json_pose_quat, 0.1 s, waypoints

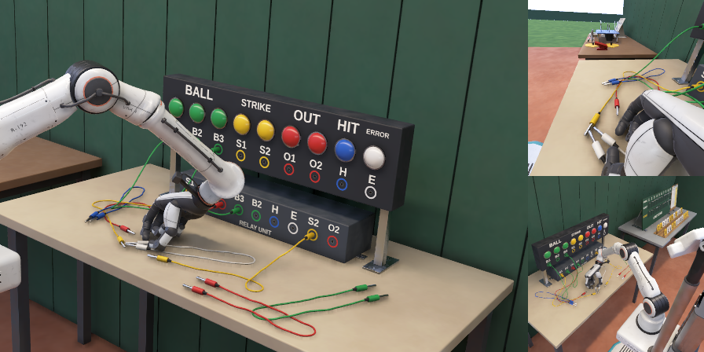R 578 -77 -1, -47 22 -85, 42 91 0, 12, tips 25 42 155, 25 90 157, 9 61 105, -14 57 94, -30 56 84. Base. Camera -639 -1308 755, 77 56 -30, 60 -80 7
{"arm": {"position": [0.578, -0.077, -0.001], "rotation": [0.265, -0.210, -0.940, -0.057], "gripper": 0.012, "thumb": [0.025, 0.042, 0.155], "index": [0.025, 0.090, 0.157], "middle": [0.009, 0.061, 0.105], "ring": [-0.014, 0.057, 0.094], "little": [-0.030, 0.056, 0.084]}, "base": [0.000, 0.000, 0.000]}

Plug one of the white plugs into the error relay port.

{"arm": {"position": [0.576, -0.078, -0.005], "rotation": [0.267, -0.203, -0.941, -0.053], "gripper": 0.018, "thumb": [0.023, 0.038, 0.157], "index": [0.023, 0.095, 0.159], "middle": [0.009, 0.062, 0.105], "ring": [-0.014, 0.058, 0.093]}}
